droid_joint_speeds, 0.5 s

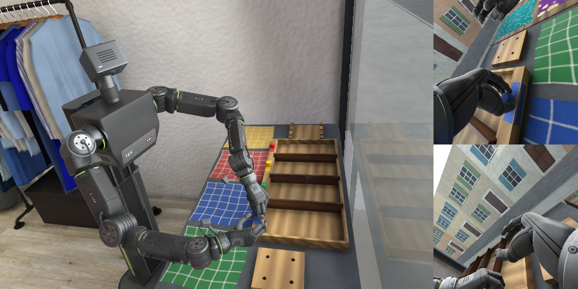R joints 35 18 -21 63 113 -44 4, 651 -85 170, 0 100 0, 100 0 0, 29, tips 13 18 104, 20 60 106, 5 61 105, -8 34 55, -17 33 50. L joints 75 28 -98 85 52 -43 43, 589 45 56, 0 0 -100, -86 50 0, 17, tips 12 -24 104, 20 -52 105, 5 -54 105, -8 -35 51, -18 -34 47. Torso joints 740. Base. Camera 991 -697 844, -50 71 -49, 85 50 -15

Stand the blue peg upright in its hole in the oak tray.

[0.00, 0.00, 0.00, 0.00, 0.00, 0.00, 0.00, 0.64, 0.000, 0.000, 0.000, 0.000, 0.000, 0.000, 0.000, 0.000, 0.000, 0.000, 0.000, 0.000, 0.000, 0.000, 0.000, -0.02, -0.01, 0.00, -0.03, -0.02, 0.02, 0.00, 0.99, 0.001, -0.002, 0.000, -0.001, 0.002, -0.001, 0.000, 0.002, -0.001, 0.000, -0.002, -0.004, -0.002, -0.002, -0.003, 0.000, 0.000, 0.000, 0.000]
